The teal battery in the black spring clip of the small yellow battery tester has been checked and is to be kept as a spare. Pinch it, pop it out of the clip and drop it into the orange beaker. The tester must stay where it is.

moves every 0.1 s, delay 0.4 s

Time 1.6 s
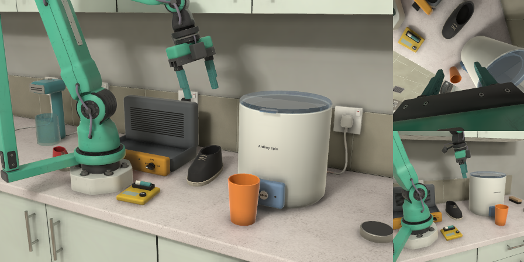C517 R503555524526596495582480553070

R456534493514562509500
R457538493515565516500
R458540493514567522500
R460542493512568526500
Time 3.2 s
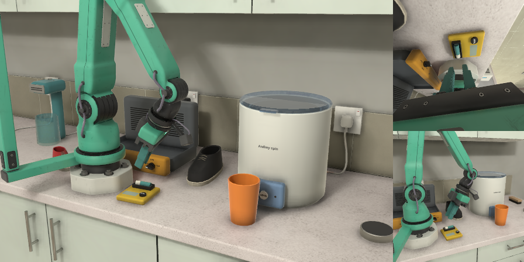C517 R463601518459588525465510407020

hold
hold
R500504500
R500508501
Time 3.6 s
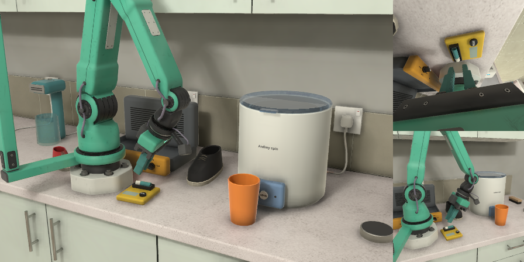C517 R462604518457587526461508408020

R500513502
R500517502499500501500
R500518502
R500516501
R500512501
R500509500
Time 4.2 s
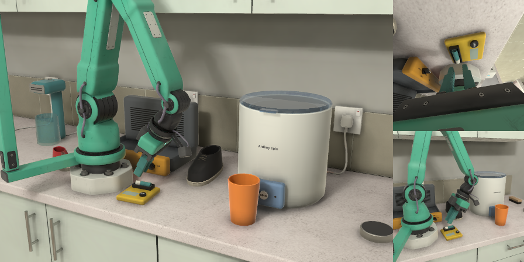C517 R462606518457587526461508408020

hold
hold
hold
hold
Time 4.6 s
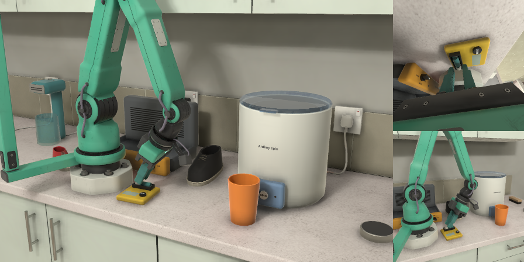C517 R462611519457586526461507408020

R500501500500500500480
hold
hold
hold
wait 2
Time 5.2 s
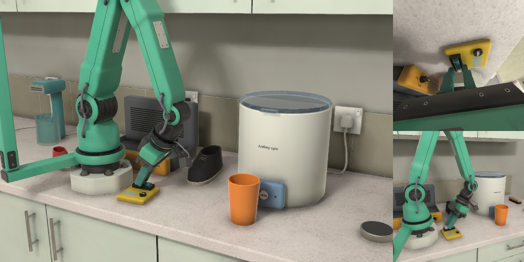C517 R463612519456586525461507408020

R500500500501500501500
R500499500502500503500
R500498500504500506500
R500496500505500508500
R501494499505500509500
R501491499504500507500
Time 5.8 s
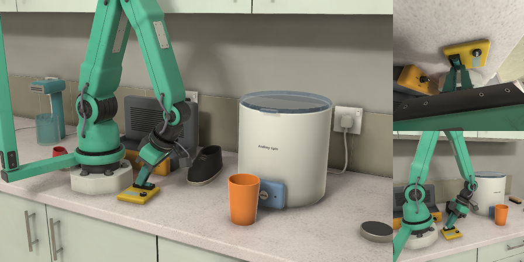C517 R463612519456586526461507408012

R501488499503500505500
R500486500
R500486500
R500488500
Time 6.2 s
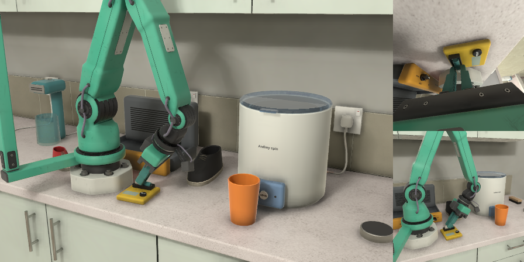C517 R462611519450581530460509409012

R500491500
hold
hold
hold
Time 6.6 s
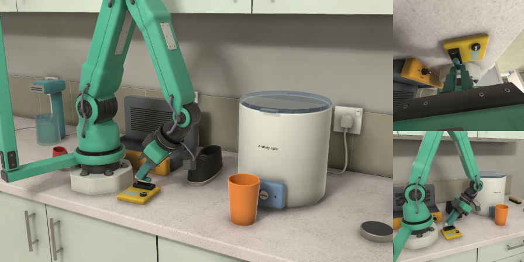C517 R463607518447578532460509409012

hold
R502495499499498495500
R506490496497495489500
R514482491497491482500
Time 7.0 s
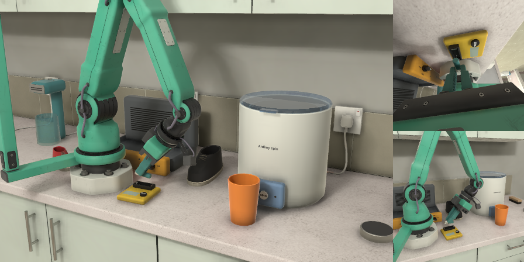C517 R463605518446578532460509409012

R522475486497486478500
R532471479496480473500
R540469474494475469500
R547471470490472466500
R551474467486470465500
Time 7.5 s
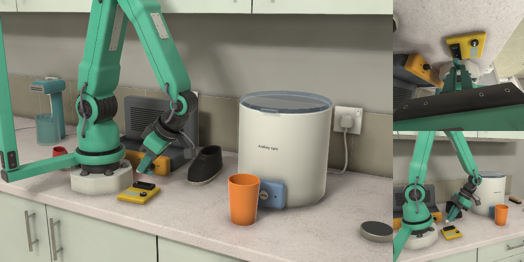C517 R464602517453584528465511407012

R553479466482469466500
R555482465480468467500
R556486464478468471500
R556489463476468475500
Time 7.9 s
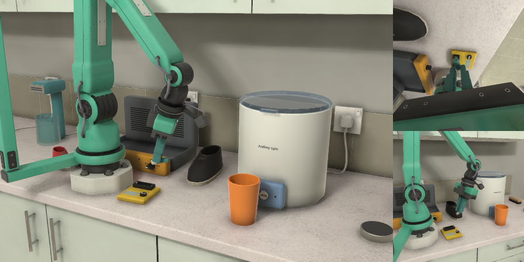C517 R476593510478597514493512401012

R556492463477469480500
R555496464479471486500
R552499467484477493500
R547503470489483498500
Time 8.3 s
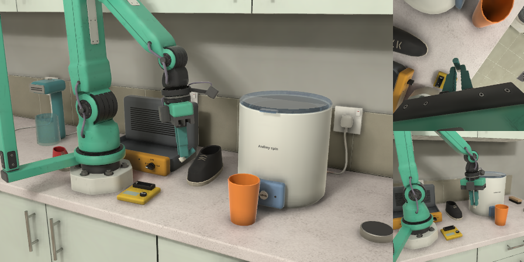C517 R494587498514599491529488405012

R539504475494490500500
R530505480
R520504487
R512503492
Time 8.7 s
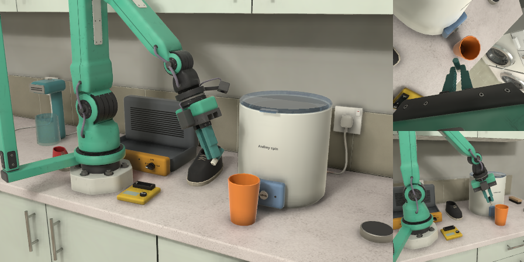C517 R512585487536590477553460425012

R506502496
hold
hold
hold
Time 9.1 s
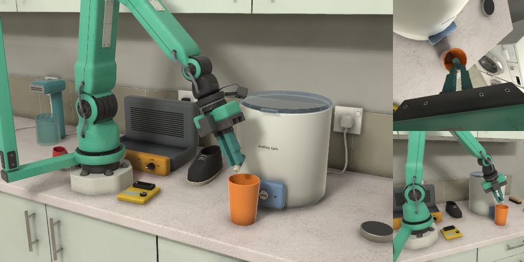C517 R523586480538589476559456432012

R501504500502500504500
R502509500505500509500
R502516500510499516500
R502521500513500521500
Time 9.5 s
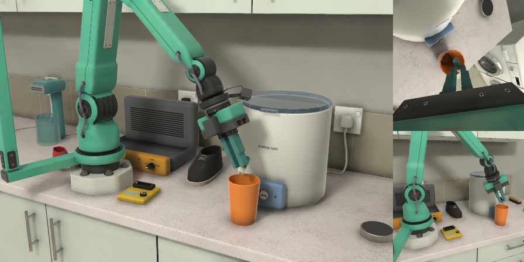C517 R524586478538589476559456432012

R501524500515500524500
R501525501515500524500
R500521501511500518500
R500515500
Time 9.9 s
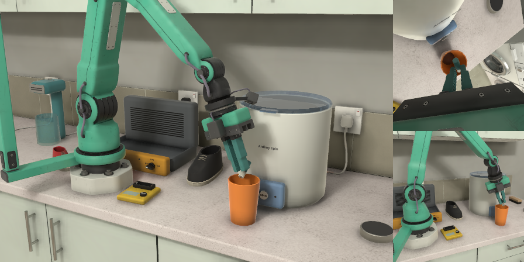C517 R525590478528594482563468430012

R500508500
hold
hold
hold
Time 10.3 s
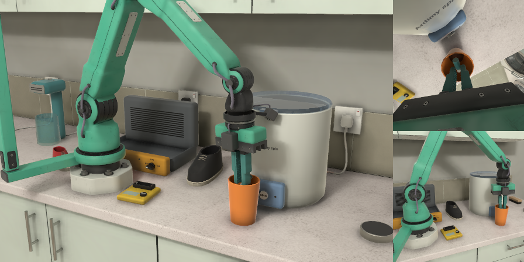C517 R525597479505600497568495427012

R500500500500500500510
R500500500500500500508
hold
hold
hold
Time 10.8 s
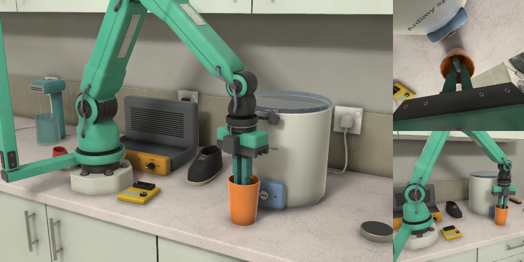C517 R525599479503600498568497427012

hold
R500499500
R500490500
R500478500498500497500
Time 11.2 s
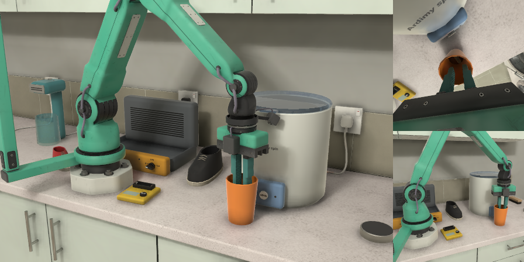C517 R525599479503600498568497427020

R499463501494500490500
R497453503489500482500
R490450508485499476500
R484453513484499474500
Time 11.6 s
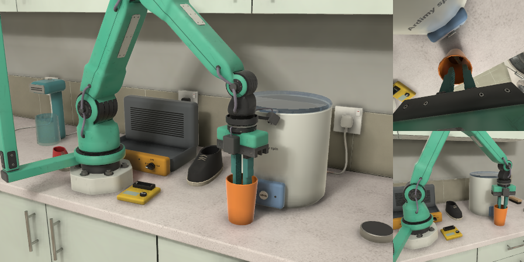C517 R525598479503600498568497427020

R482464515487499478500
R485476513491499485500
R490487509
hold
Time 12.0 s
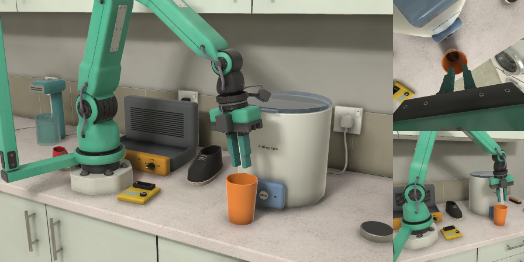C517 R524585479519597488566479428020

hold
R500500500500500500500
hold
hold
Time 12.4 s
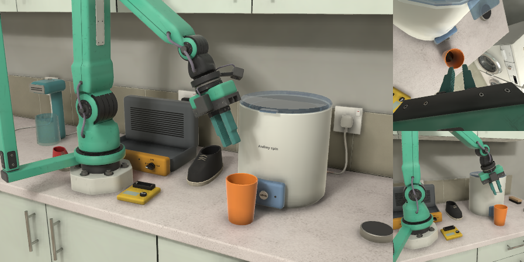C517 R519575484538589477560457433020

R500500500
hold
hold
hold
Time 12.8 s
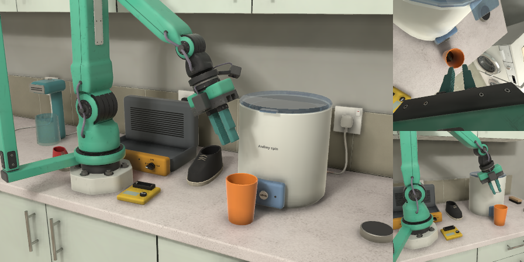C517 R519574484539589477560456433020

hold
hold
hold
hold
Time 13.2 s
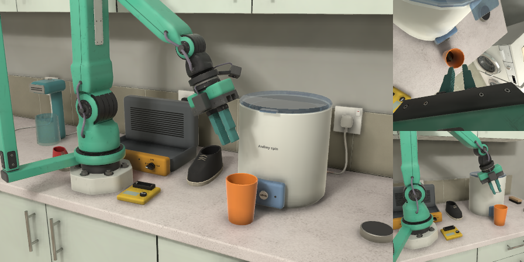C517 R519574484539589477560456433020

hold
hold
hold
hold
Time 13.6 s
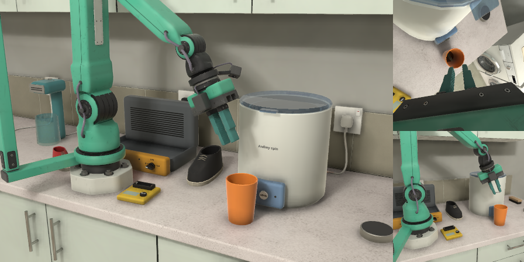C517 R519574484539589477560456433020

done
